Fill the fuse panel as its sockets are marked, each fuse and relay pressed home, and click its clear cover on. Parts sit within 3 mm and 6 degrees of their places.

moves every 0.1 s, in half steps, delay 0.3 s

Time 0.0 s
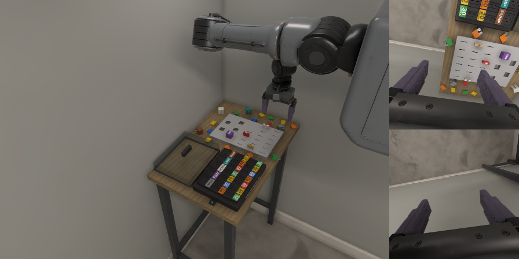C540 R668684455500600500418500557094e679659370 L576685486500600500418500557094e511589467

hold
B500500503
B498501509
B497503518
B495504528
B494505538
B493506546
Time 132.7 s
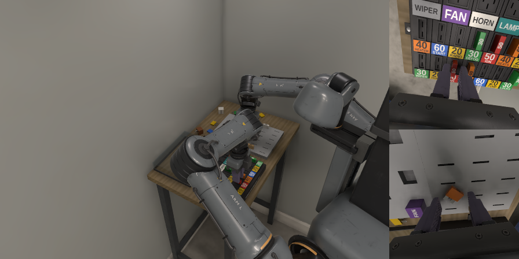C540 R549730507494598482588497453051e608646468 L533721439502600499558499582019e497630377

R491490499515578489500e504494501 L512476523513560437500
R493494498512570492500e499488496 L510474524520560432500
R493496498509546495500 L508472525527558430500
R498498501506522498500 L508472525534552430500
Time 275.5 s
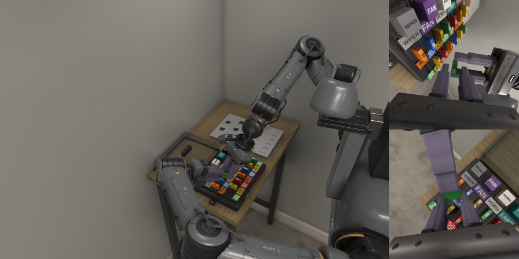C540 R521711434456588481461501592028e599625500 L517708432581547534544412518022e501655336

L500500500
L500500500500500500478
hold
hold
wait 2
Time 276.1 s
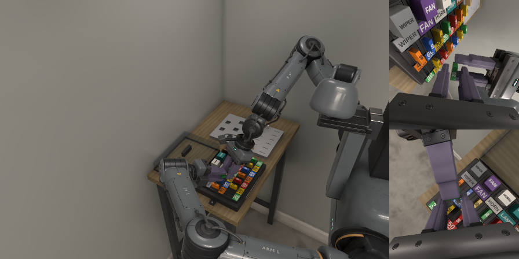C540 R521711434456588481461501592028e599625500 L518708433581547534543412518022e501656336

hold
hold
hold
hold
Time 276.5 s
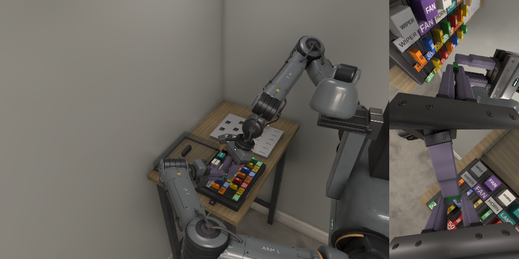C540 R521711434456588481461501592028e599625500 L518708433581547534544412518008e501656336

hold
R500500500500500500511
hold
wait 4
R503496501 L495498497
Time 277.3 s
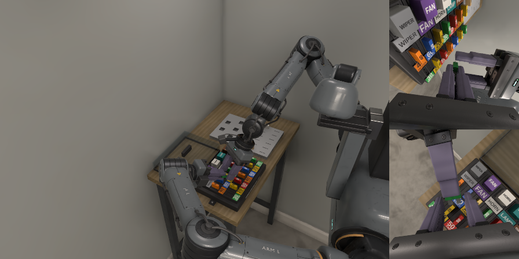C540 R521711434456588481461501592039e599625500 L518708433581547534544412518008e501656336

R507488502 L488494496
R510480511499506496500 L482490491497498503500
R511474526499514490500 L479488486490498508500
R506482549497528478500 L487496485477492520500
R494504576496548461500e486486484 L507510489461486536500
R487518593497564453500 L522522489451478550500
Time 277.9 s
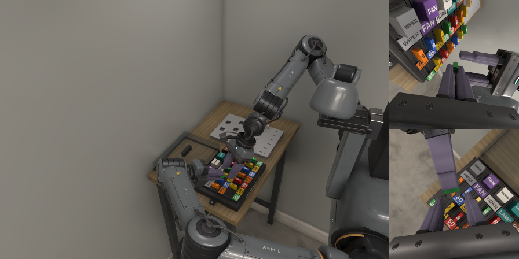C540 R523709436457588481463501593039e601625501 L516707432581548534544412519008e501654336

R483522596503570451500 L527524487447472557500
R487520587507564458500 L529524486449466561500
R488516565509550470500 L527522487454464564500
R493510542508532480500 L523520488463468559500
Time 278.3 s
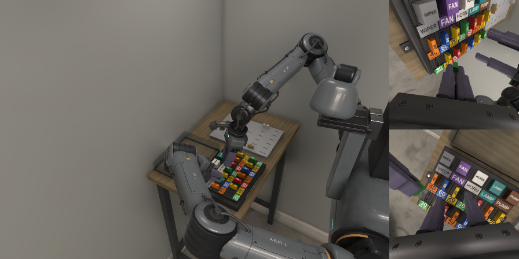C540 R522708451476597490497509600039e599622498 L516709429562574526560434545008e505642337

R497506518 L518522490473474547500
R499502504501502497500 L513526494485482532500
L508530497492492515500
L502526499
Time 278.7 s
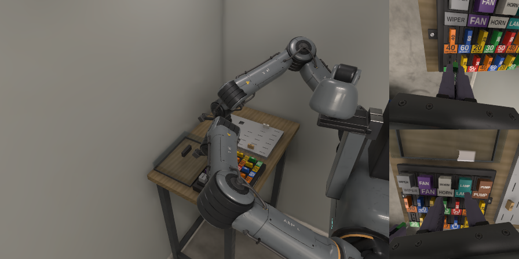C540 R519711466499600499537501593039e588622491 L522714426516599506563485576008e515628348

L500516500500500500500
L500508500
hold
hold
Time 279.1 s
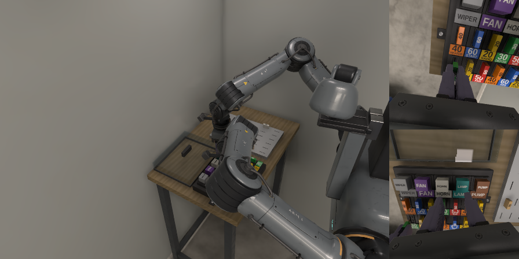C540 R519712466500600500538500593039e587622491 L524719425501600499557500582008e518627355

hold
L500502500
L500504500
L500506500
L498506501
